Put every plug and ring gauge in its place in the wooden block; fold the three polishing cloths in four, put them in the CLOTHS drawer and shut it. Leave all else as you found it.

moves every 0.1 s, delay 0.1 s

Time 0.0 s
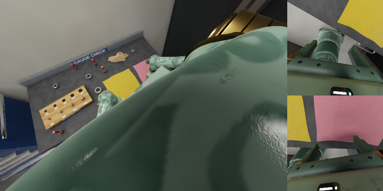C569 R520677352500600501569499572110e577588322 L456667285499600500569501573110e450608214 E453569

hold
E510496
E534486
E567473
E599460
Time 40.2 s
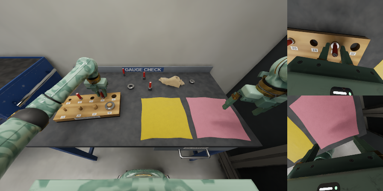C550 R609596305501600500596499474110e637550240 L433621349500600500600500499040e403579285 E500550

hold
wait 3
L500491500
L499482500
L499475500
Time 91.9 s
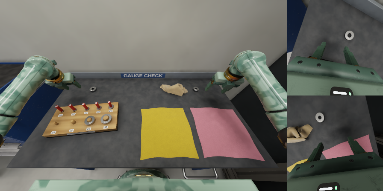C550 R605608349505597522597500477072e615578269 L394608356493593537598500519061e384577268 E500550

R491521540508500498493 L518518523496501500503
R491524539508499498500 L518525522496501499500
R492526537508499498497 L518528520497501499500
R494522530507499498500 L515524515498501500500
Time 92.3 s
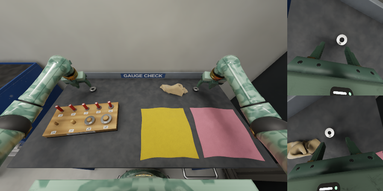C550 R602618366507595532598500478062e603582278 L402618367495595531599500517064e396579279 E500550

R495516521506500499500 L511518510498500500500
R497508511 L506510505
L502504501500500500500
hold
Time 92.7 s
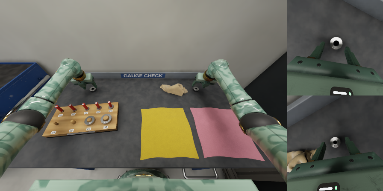C550 R600623372508593536598500478062e600582281 L405623370495596528599500516064e400579283 E500550

R501500499
hold
R500504500 L500503501
R500508501500500500495 L500508503
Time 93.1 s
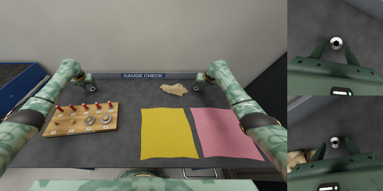C550 R600624372508593536598500478062e600582280 L405624370495596529599500516064e401579283 E500550

R500513501 L500512505
R500517502500500500495 L500515507500500500497
R499515502 L501514506
R500510501 L500509504
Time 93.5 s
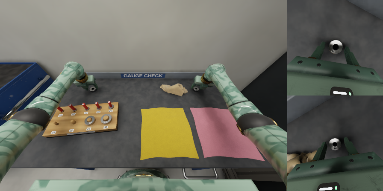C550 R600630373508593536598500478056e598583281 L405629372495596528599500516061e403579284 E500550

R500505500 L500504502
hold
hold
R500499499500500500460 L500500500501500500460
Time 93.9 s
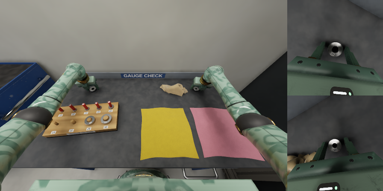C550 R600632373508593536598500478056e597584281 L405631373495596528599500516061e405579286 E500550

R500499499500500500460 L500500500501500500460
R500499500501500500460 L500499499500500500460
R500499500501500500490 L500499499500500500490
R500500500500500500490 L500499499500500500490
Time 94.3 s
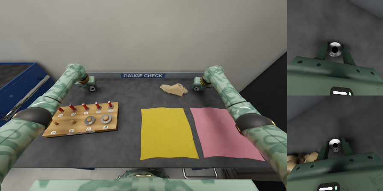C550 R600632373508593537598500478039e598584281 L406631373495596529599500516045e405580285 E500550

R500500499500500500490 L500499499500500500490
hold
L500499500
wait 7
R500487499 L501487499
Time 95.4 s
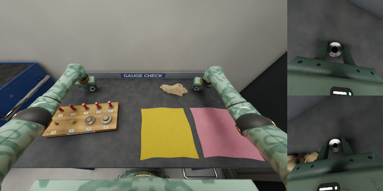C550 R600632373508593537598500478039e598584281 L405631373495596529599500516045e405580285 E500550

R500474498 L501474499
R500465497500499500500 L499466497
R499464494500498500500 L500464493
R492468489500494500500 L500466486
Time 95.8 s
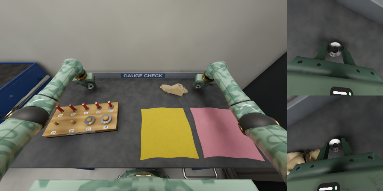C550 R600621372508593537598500479039e601582280 L406620373495596529599500516045e401577285 E500550

R484474483500490500500 L500471479
R475478477500489500500 L500475469
R467481473500489500500 L501477460
R463485469499488500500 L500481455
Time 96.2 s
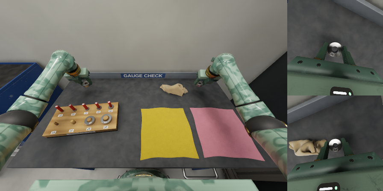C550 R593611366504592538600500491039e604583277 L406609364495595530599500516045e395577280 E500550

R462488468499488500500 L501487454
R464492470499489501500 L501492456
R466495472499489501500 L500496457
R467496473499489500500 L501499457
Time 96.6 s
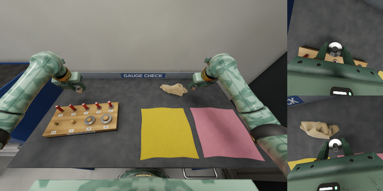C550 R575606351496593538599500510039e607585272 L406603343495595530599501516045e379575263 E500550

R467496472500489500500 L501500456499500499500
R467497472500489500500 L500500457e480486466
R467497472499489500500 L499501458
R466498472499489501500 L499506459
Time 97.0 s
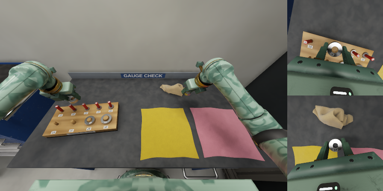C550 R562605341492593537597499524039e607586270 L407603326495595530599500516045e372571251 E500550

R467498473500489501500e494505501 L499510462
R473499478500491500500 L500511470
R482499485500494500500 L500510480
R490499492 L500506490499499500500
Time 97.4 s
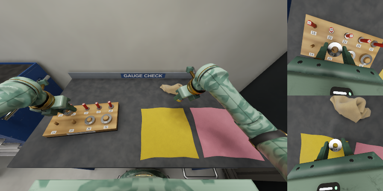C550 R548605329486593535592499540039e605588271 L406608310495595529599500516045e364558236 E500550

hold
hold
hold
L500503496
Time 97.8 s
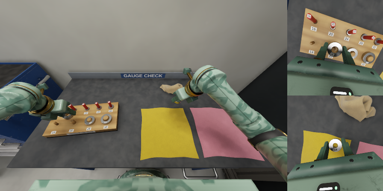C550 R546605328485593534591500541039e605588271 L406609308495596529599500517045e364558236 E500550

L500506493
L501510492e499499494
L501512493e500503494
L500511495e501504496
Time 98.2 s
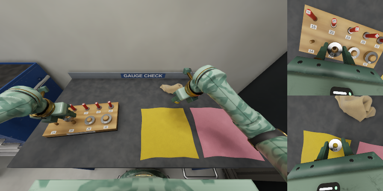C550 R546605328485593534591500541039e605588271 L407612306495596529599500516045e364557234 E500550

L500507498
L500504499
hold
hold
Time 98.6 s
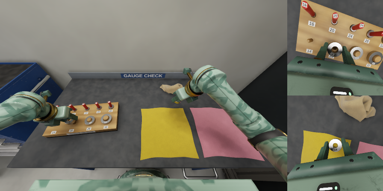C550 R546605328485593534591500541039e605588271 L407616305495596529599500517045e364559233 E500550

hold
L501500500
L501502500
L501504500
L501506499
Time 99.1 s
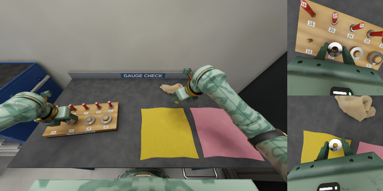C550 R546605328485593534591500541039e605588271 L407617305495596529599500517045e365560233 E500550

L500507499
L500507499
L500506499
L500506500
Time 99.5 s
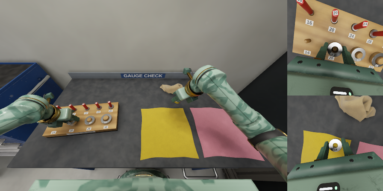C550 R546605328485593534591500541039e605588271 L407620305495596529599500516045e365562233 E500550

L500505500
L500504499
hold
hold
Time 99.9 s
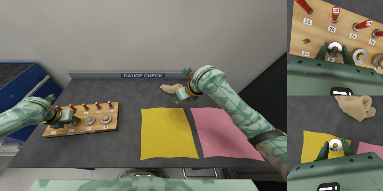C550 R546605328485593534591500541039e605588271 L407622305495596529599500517045e366564232 E500550

hold
L500500500500500500513
hold
hold
hold
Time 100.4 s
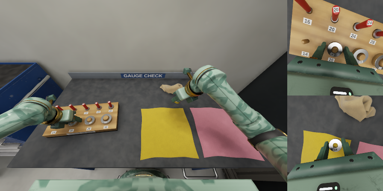C550 R546605328485593534591500541039e605588271 L407622305495596529599500517058e366565232 E500550

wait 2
L500487499
L500474500
L502467502502501500500
L503464507503501500500e497485506
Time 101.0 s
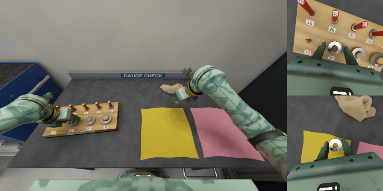C550 R546605328485593535591500541039e605588271 L407615306495595529599500516058e364557234 E500550

L508467518504501500500e504513514
L514471529506502501500e511531526
L519477535507503501500e517535535
L522483537507503501500e521532538
